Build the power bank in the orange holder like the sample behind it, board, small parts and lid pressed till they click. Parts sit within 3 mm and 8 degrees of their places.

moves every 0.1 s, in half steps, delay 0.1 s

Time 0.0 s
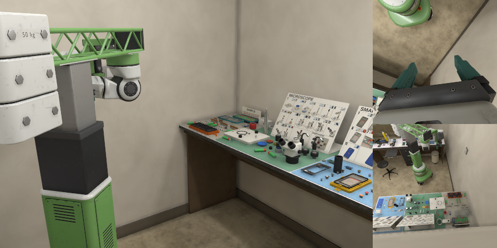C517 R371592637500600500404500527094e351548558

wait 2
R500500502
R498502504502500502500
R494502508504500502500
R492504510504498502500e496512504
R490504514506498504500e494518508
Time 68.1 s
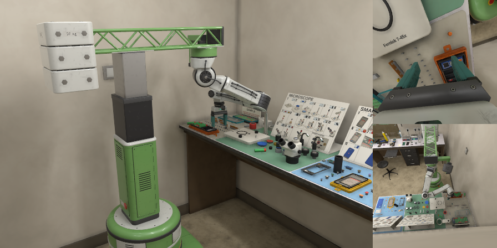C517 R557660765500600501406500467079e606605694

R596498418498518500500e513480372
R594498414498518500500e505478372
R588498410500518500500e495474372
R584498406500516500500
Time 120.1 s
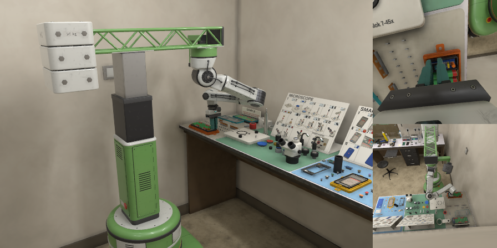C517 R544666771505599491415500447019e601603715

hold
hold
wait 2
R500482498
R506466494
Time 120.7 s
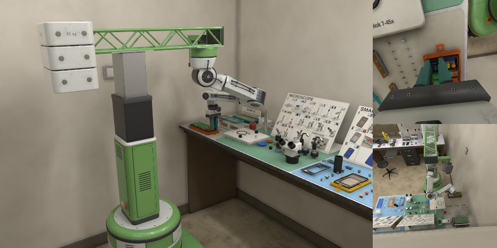C517 R544664771505599491415500447021e601602715

R525460475498498498500
R547462453496496498507e533462453
R569472429494492496500
R584486414492490496500
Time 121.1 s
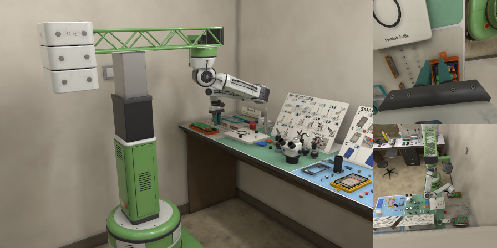C517 R553657762508599489417500444023e608595705

R590494408492490496500
R590496408492490494500
R590498408492490494500e516452384
R590498410494490494500e508446384
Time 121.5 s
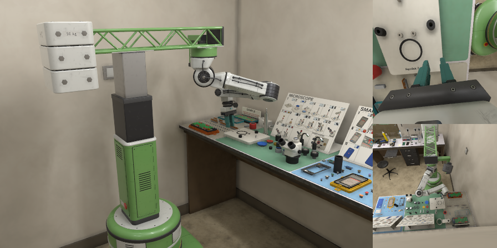C517 R572656742512598485422500438028e613587680

R590496408494490494500
R590496408492490494500
R590496410492490494500
R590498410494490494500
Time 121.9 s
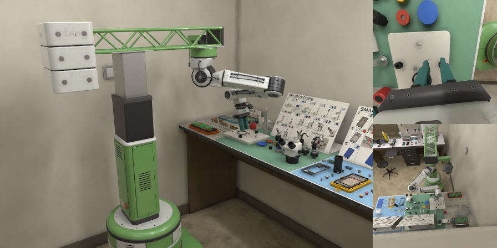C517 R592655722517597481427500432028e611575655

R590498408494490494500
R590496408494490494500
R590496410494490494500e464444423
R590498410494488494500
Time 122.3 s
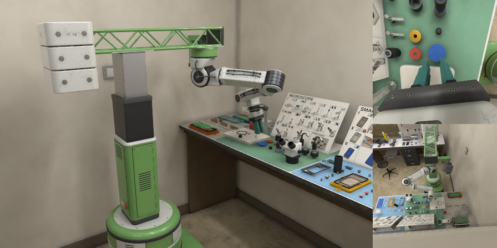C517 R611655702522595479432500427028e603564636

R590496410494488492500
R590496408494490492500
R590496408494490494500
R590498410496490494500
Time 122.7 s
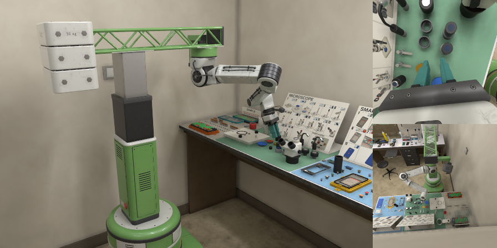C517 R630654682529593477438500421028e594556624

R590498410496490492500
R590496408494490492500e475480475
R590496410494490492500
R590496410496490492500e475514473
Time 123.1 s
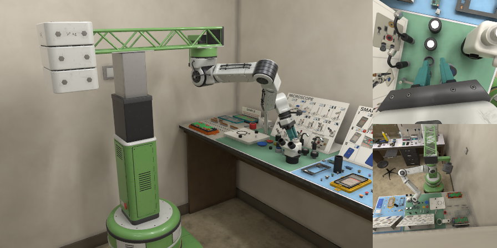C517 R650654662535590476444499417028e588552618

R588498410496490492500e475526471
R586498410496490492500
R580500420496490492500e488528486
R567506433498492494500e490540488
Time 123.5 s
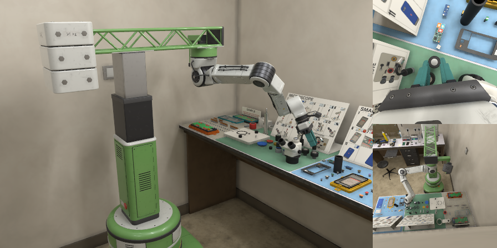C517 R668654643542588476451500413028e584557614

R545512455498494496500e494534492
R524514477
R512506492
hold
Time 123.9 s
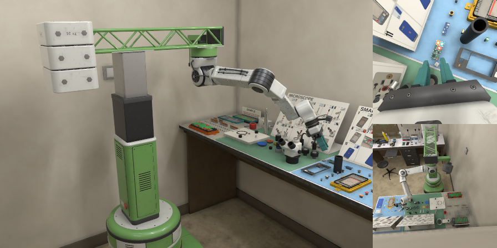C517 R675656636544587476453500412028e584562614

R500500500
hold
R498500500500502500493
R498500500502516500500
R498500502504532500500
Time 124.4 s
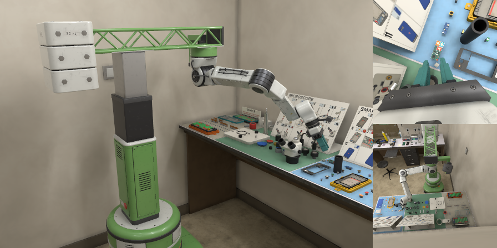C517 R675656636543587475449500414025e584563614

R496500500504558500500
R494502500506582502500
R494502502508594500500e545522549
R494502502510598498500
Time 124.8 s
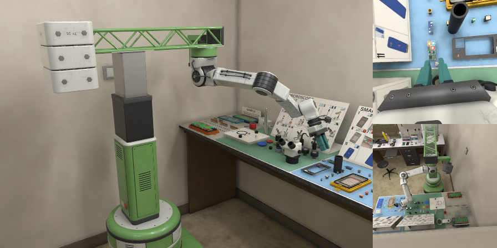C517 R674657636524589461412504453021e592568621

R494500500508600496500
R492502500508600496500e535528549
R492500500506600494500e533524549
R494498500504600494500e527524549
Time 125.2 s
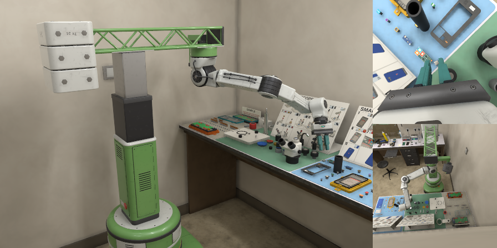C517 R672657636496591459404508526021e599573631

R494500500504598492500
R494502498502596492500
R492508498500590492500e517518536
R494510500498576492500
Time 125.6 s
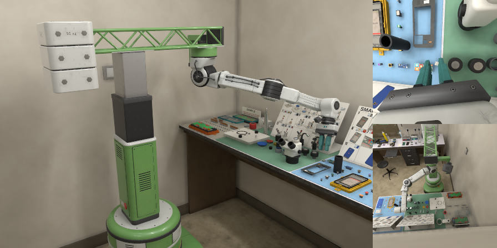C517 R671658636476593471445511583021e604579640

R496512500498552494500
R498514500500530498500
R500508500500512500500
R500504500
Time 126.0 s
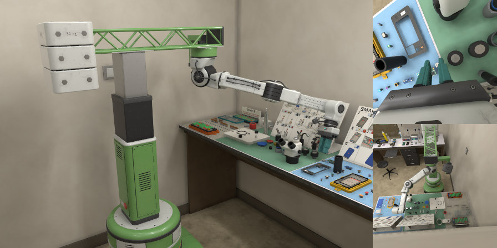C517 R670660636471593478469513594021e605581644

hold
hold
R500504498506502490500
R500510498512502480500
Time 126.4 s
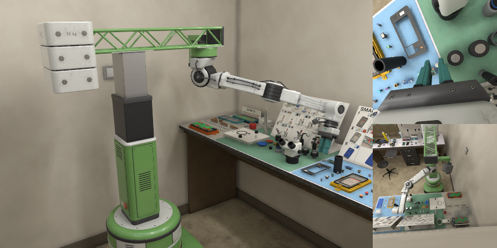C517 R671661636473594479470512594021e604581642

R496518496523502468500
R496526500531504463500e426510398
R496530498527504469500
R500530500516500478500
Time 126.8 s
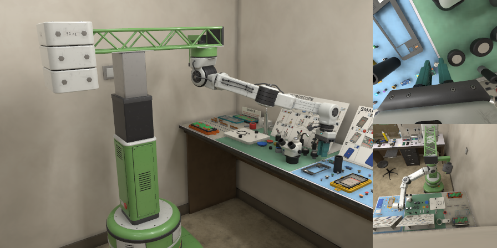C517 R670666635496600497474502596021e591583624

R500528502
R500520498502500496500
R500516500
R498512500500500500488
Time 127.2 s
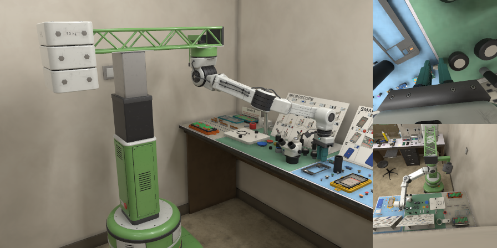C517 R670671635501600500473500596021e588587622

hold
R500500500
hold
hold
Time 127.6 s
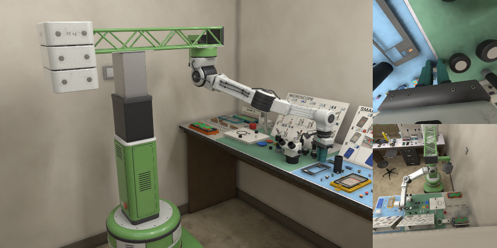C517 R670672635500600500473500596012e588588622

hold
hold
R492498496
R486496492
R482498490
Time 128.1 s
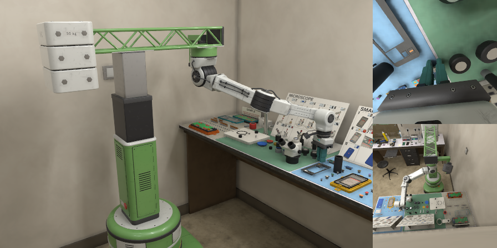C517 R669671634500600500473500596012e587587621

R484502492500500500510
R490502496500500500509
hold
hold
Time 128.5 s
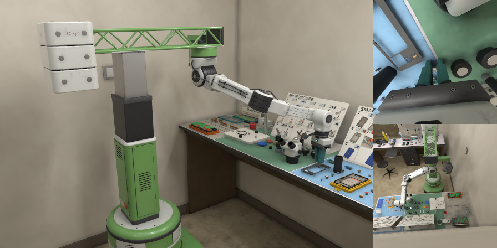C517 R666672633501600500473500596022e585588619

R500500500500500502500
R506498500496500514500
R510496502494500524500
R512494506493500526500
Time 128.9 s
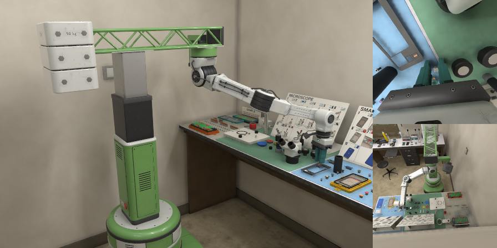C517 R668672633491600497473500596021e591587625

R508494504494500524500
R506496504496500514500
hold
hold
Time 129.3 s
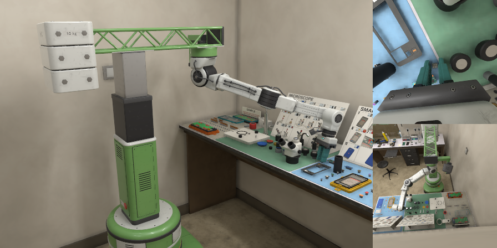C517 R669671634480598495473500596021e598587635

R498500498
hold
hold
hold
R500500500500500502479
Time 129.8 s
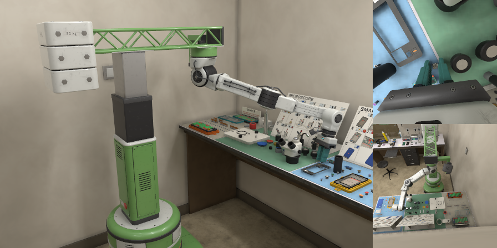C517 R669671634481598495473500596021e598587634

hold
hold
hold
hold
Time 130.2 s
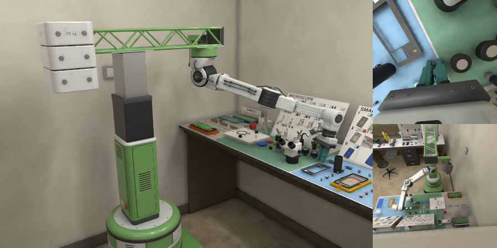C517 R669671634480598495473500596012e599587635

hold
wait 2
R500480500
R498460504498498500500e494470480
R490446518500490500500e489460468
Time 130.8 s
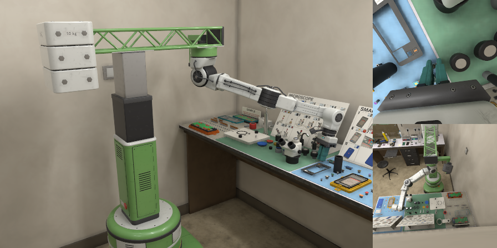C517 R669667634480598494473500596012e598584633

R479444538500478500500e483460462
R465456567500462500500e481468464
R450476595500448500500e483478472
R444490609500440502500e490488486
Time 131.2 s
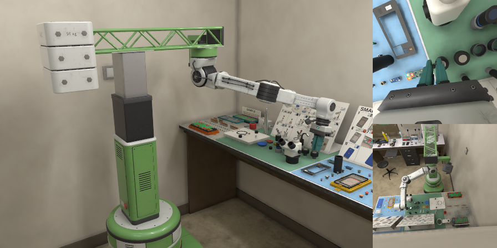C517 R662658648483598488448501586012e594577626

R440496613502436502500e498490496
R440500615502436502500e506492506
R440500613500436500500e514496516
R440500613500436500500e519498524
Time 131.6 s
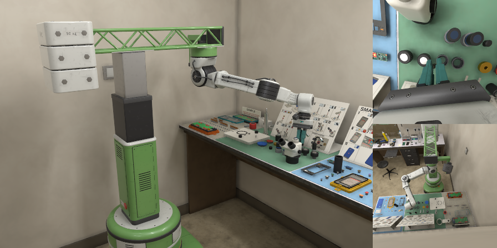C517 R649658672490598482415501552012e595576626

R440498613500436500500e523496530
R436500611502436502500e527500539
R432500607502434502500e527498541
R426500602500434500500e529498547
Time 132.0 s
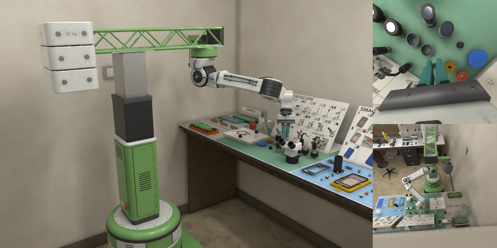C517 R635658696499598479400500506012e601575634

R422498600500434500500e531500555
R418500598500434500500e529506557
R416500594500434500500e529504561
R410500590500434502500e529504567
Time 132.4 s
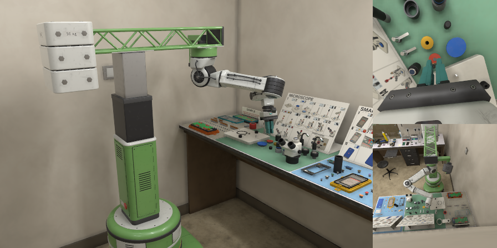C517 R618658718510598481409501458012e607575647

R408498586500434502500e526506573
R404500582500434500500e524508581
R400500580502434500500e522504588
R394500574500434502500e518508594
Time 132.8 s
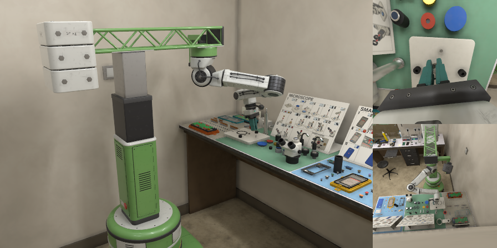C517 R598658736517598488441500419012e613577664

R393498570500436502500e512512600
R393500566500436500500e506514606
R391500564500436500500e500514612
R391500564500436500500e492512618
